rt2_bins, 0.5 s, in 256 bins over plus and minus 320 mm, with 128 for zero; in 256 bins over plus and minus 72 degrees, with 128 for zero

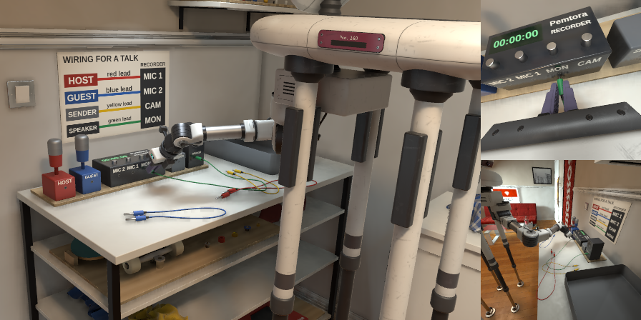R 855 -3 62, 71 1 -71, 1 -100 -1, 10. Base. Camera -467 974 600, 65 -71 -29, -73 -69 5

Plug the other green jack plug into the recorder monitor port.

0 130 128 128 128 128 128 255 128 128 128
